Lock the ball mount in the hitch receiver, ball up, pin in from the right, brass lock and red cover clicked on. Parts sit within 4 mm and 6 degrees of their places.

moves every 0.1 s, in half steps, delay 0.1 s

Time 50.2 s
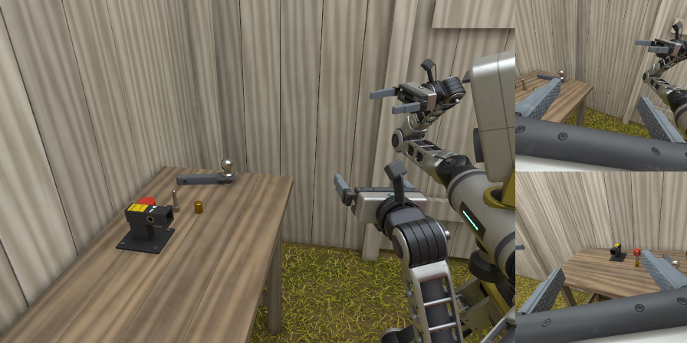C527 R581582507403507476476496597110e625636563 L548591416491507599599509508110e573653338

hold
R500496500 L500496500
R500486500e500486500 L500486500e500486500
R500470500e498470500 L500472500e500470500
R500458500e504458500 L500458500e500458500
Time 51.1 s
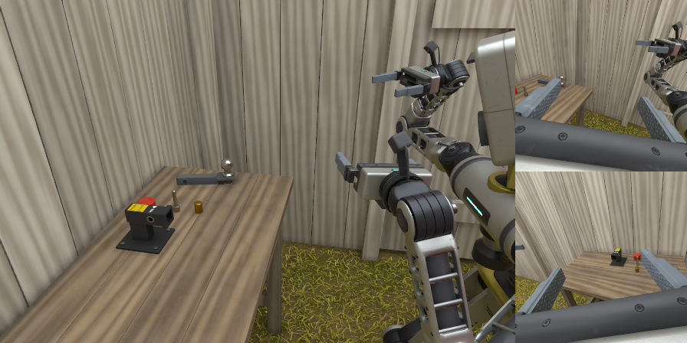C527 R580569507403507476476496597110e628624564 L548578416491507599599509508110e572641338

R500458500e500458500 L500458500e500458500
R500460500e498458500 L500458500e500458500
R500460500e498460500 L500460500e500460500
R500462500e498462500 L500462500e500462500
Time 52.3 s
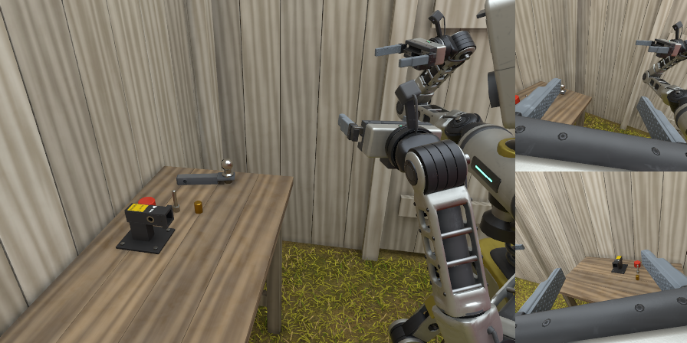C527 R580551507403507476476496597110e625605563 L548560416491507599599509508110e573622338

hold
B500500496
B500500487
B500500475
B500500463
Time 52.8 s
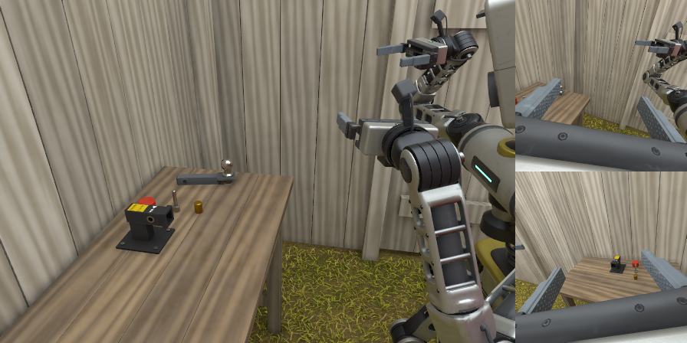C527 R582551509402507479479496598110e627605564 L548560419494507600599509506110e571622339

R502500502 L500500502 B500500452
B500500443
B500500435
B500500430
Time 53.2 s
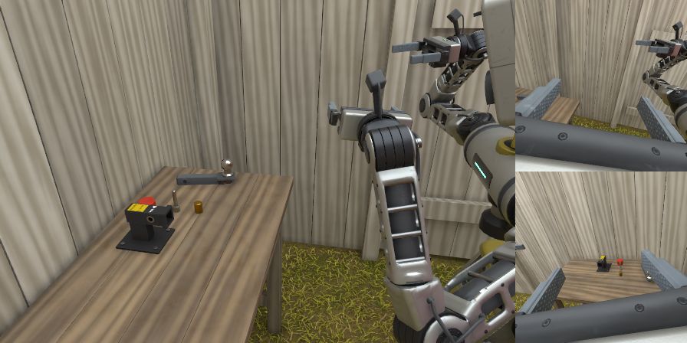C527 R595551518400507494494496600110e645605565 L547560434509507599599509491110e559622351

B500500426
B500500423
B500500423
B500500425
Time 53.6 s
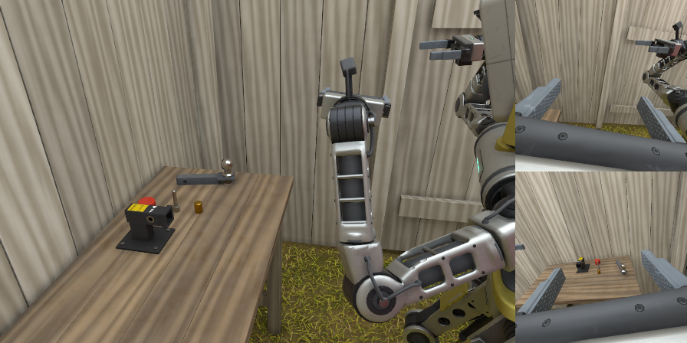C527 R615551527402507517516496599110e674605562 L549560457531507595594509468110e543622372

B500500429
L500500500 B500500434
B500500442
B500500451
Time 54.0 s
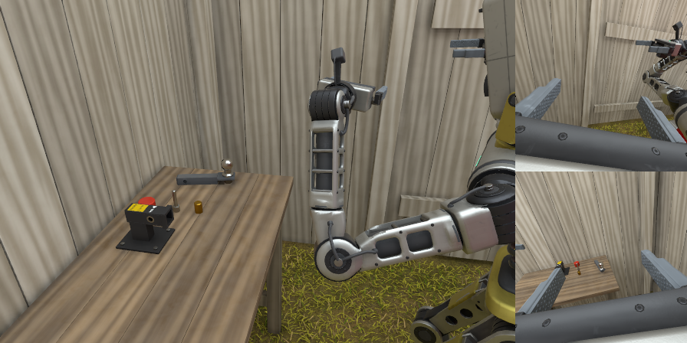C527 R638551532408507539539496592110e707605550 L557560478552507585585509447110e530622401

B500500461
B500500472
R498500500 B500500484
L498500498 B501500496
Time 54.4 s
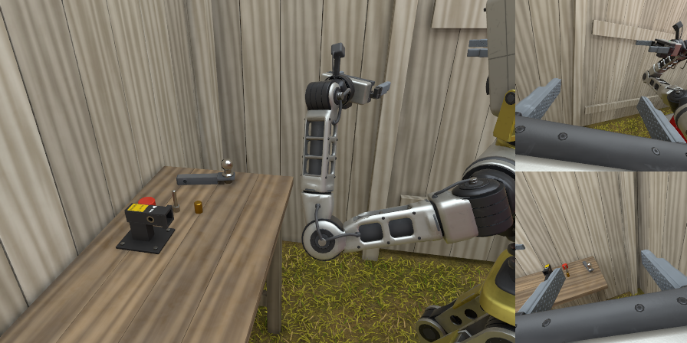C527 R646551532412507547546496588110e716605545 L561560486559507580580509440110e528622410

B507500507
R498500500 L498500498 B517500518
B528501528
B538501537
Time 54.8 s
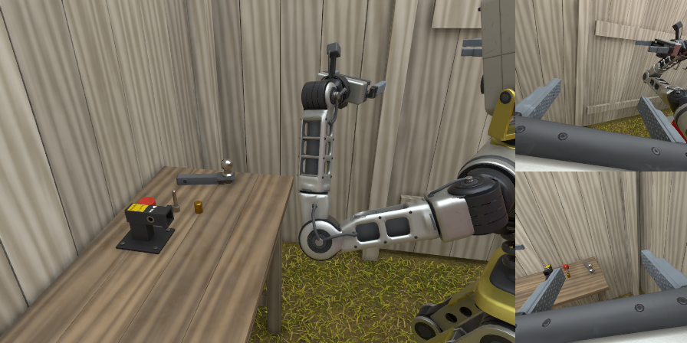C527 R640551535410507544544496590110e712605548 L557560486556507582582509443110e526622410

R494500500 B546502545
B553502553
B559503559
B564504564
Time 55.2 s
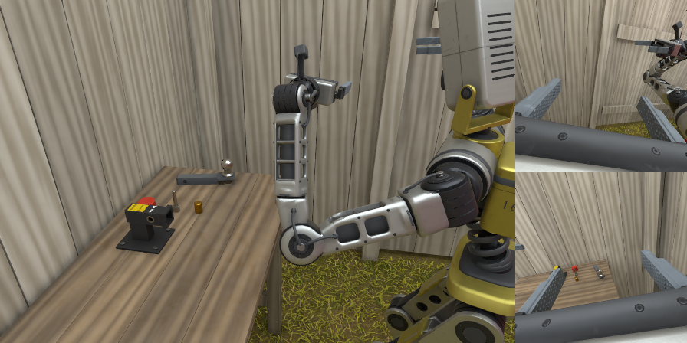C527 R603551548404507528528496596110e671605574 L530560485542507591590509458110e512622405

L498500498 B566504567
B567504568
L500500498 B567504568
B566505566
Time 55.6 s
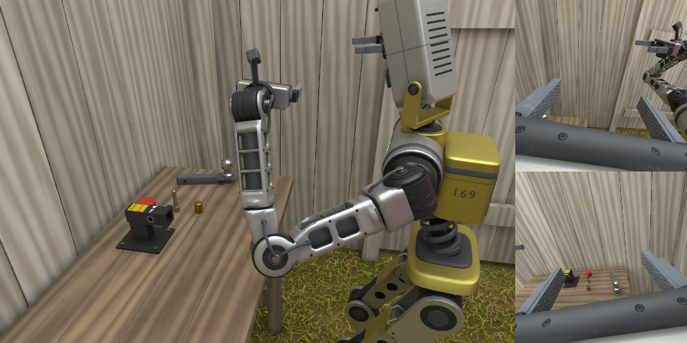C527 R563551554401507510510496599110e632605590 L502560480525507597596509474110e501622399

B563504563
B557503558
B551502551
B543502544
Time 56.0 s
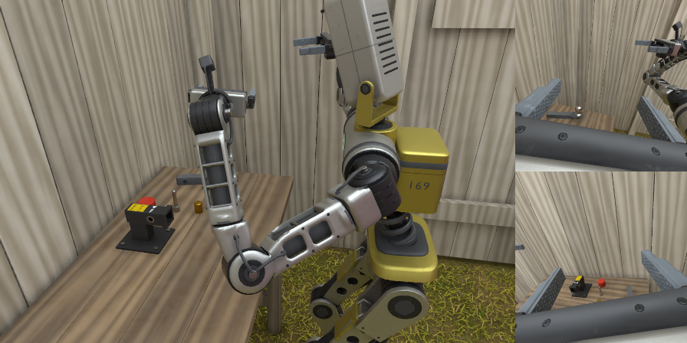C527 R521552553401507492492496600110e580605601 L475560469507507600599508493110e489622389

B535502535
B525501526
L504498502 B515500516
R506500502 B506500506
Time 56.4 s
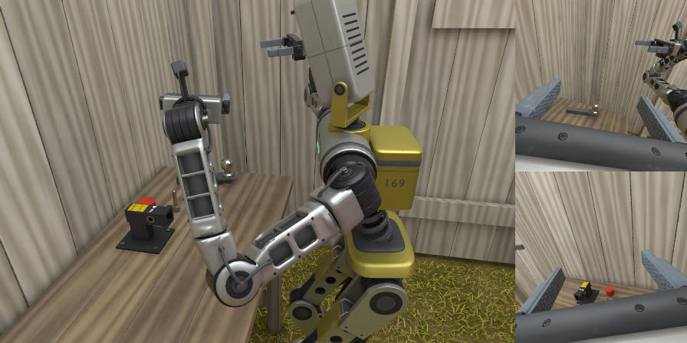C527 R499551549402507482482496598110e550605603 L462560461497507600600508502110e483622382

hold
hold
hold
hold
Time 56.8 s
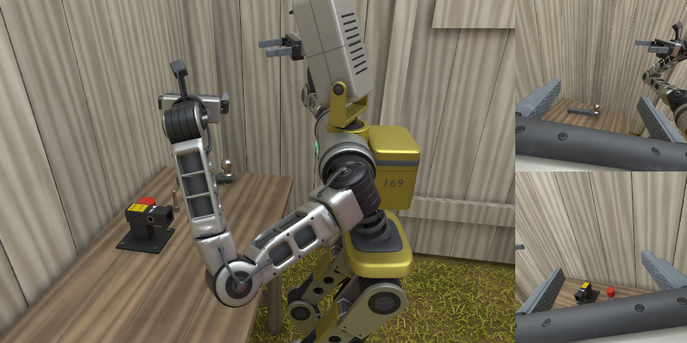C527 R499551549402507482482496598110e547605603 L462560461497507600600509503110e482622381

R490516500500500494500
R478532499501498484500
R466550500499496476500
R458564500499496470493
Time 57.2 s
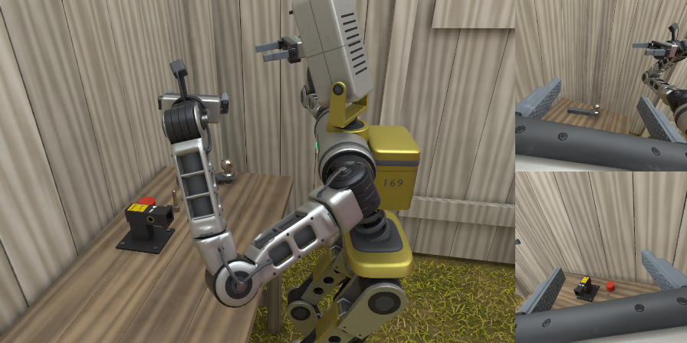C527 R496556549403514481480497598110e546606603 L462560461497507600600509503110e482622381

R454572500500496466500
R452574500500496464492
R452576500500498464500
R454576502500498464495
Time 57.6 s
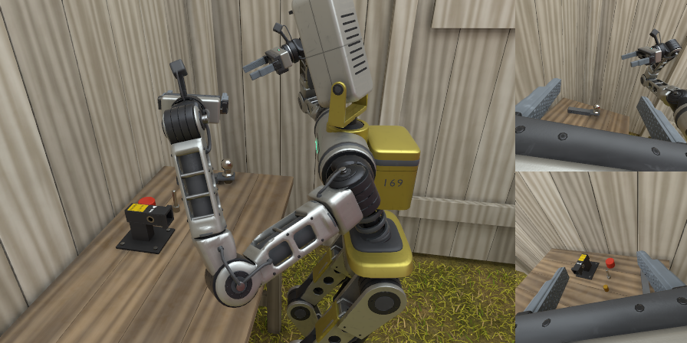C527 R484574549412541478477504597098e545609603 L462560461497507600600509503110e482622381

R454574504500498464500
R454572506502498466494
R462564508503500470500
R468554508503500476500e520464505
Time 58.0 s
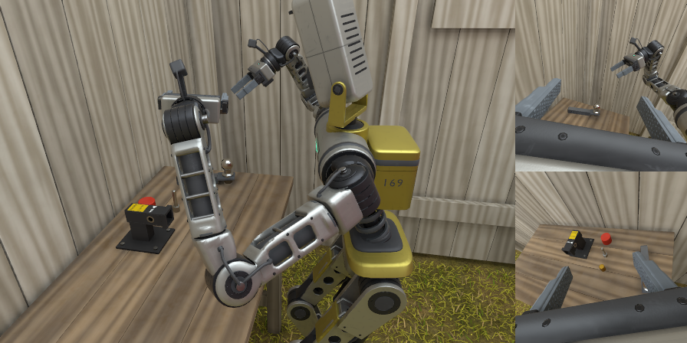C527 R475588550424561477477509597087e548607603 L462560461497507600600509503110e482622381

R471548511501500478494e490490502
R465556514501502474500e450522496
R457570518505502470493
R453580524508504466500
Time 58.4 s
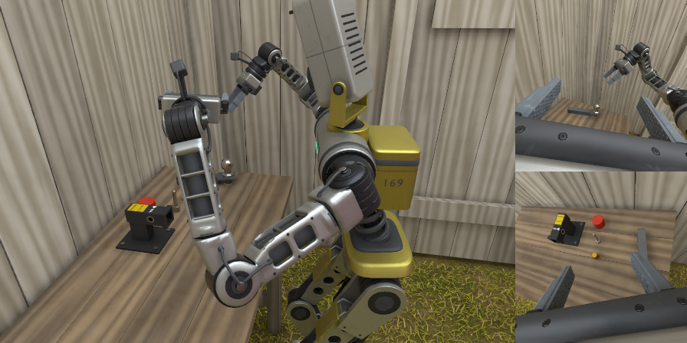C527 R468600553437574478480512597074e545605603 L462560461497507600600509503110e482622381

R453582528508504464496
R452584532510506466500
R452586534510506466500
R452586534510508466500e453516480
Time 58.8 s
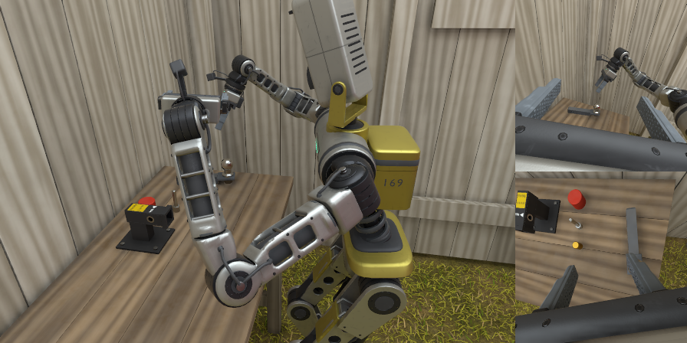C527 R458619560458589485486510598070e531612599 L462560461497507600600509503110e482622381

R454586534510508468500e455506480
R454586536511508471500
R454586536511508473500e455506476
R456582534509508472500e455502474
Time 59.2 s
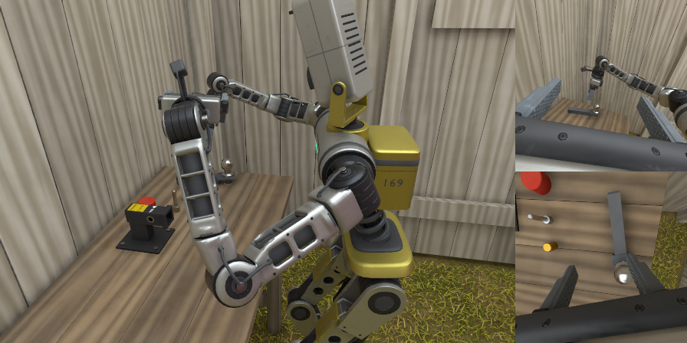C527 R448638567481598493493506600070e521615594 L462560461496507600600509503110e482622381

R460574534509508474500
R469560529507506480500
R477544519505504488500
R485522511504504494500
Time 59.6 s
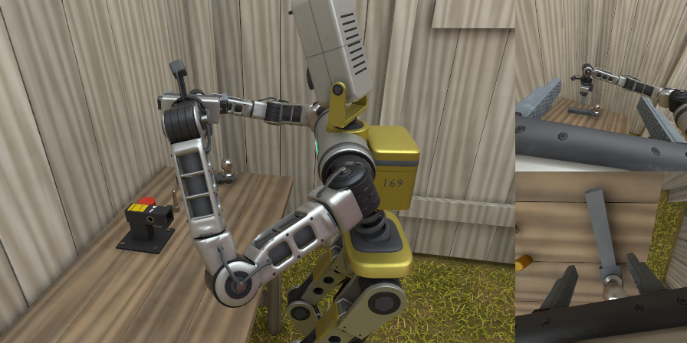C527 R440653574499600499499501600070e510616588 L462560461497507600600509503110e482622381

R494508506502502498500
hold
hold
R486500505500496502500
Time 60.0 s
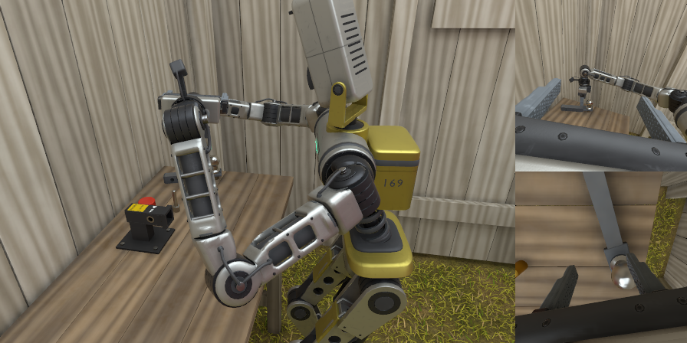C527 R439655575500600500500500600070e508616586 L462560461497507600600509503110e482622381

R467500512500494502500
R455498518500492500500
R451498520500490500500
R457500518500490502500
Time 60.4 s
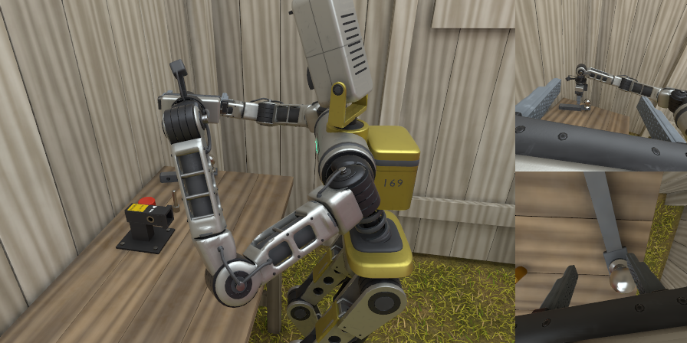C527 R431654578500600500494501600070e501614581 L462560461497507600600509503110e482622381

R467504514502492502500
R482520509
R492538502
R500560502
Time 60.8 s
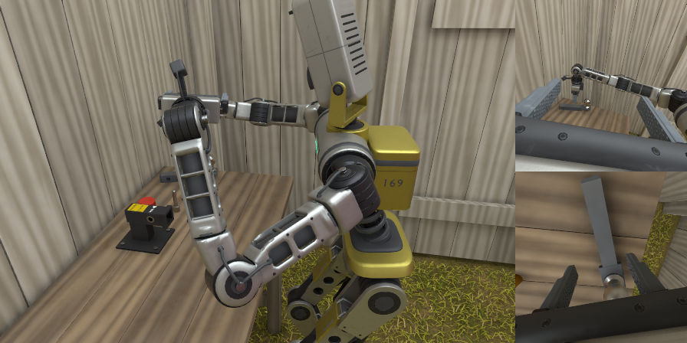C527 R426657580500600500490500600070e498613577 L462560461497507600600509503110e482622381

R500570500
R500570500
R500562500
R500546500
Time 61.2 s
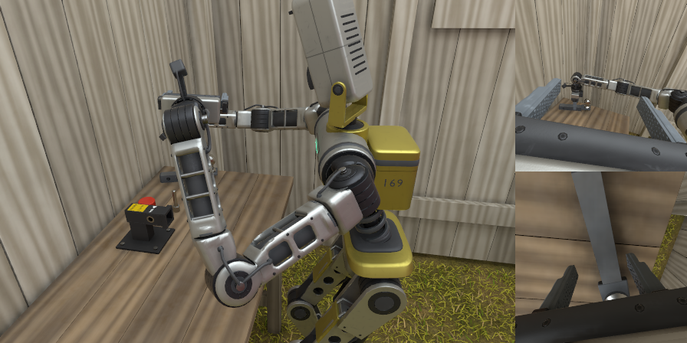C527 R426672580499600500490500600070e498618576 L462560461497507600600509503110e482622381

R500530500
R500522500
R500518500
R500512500
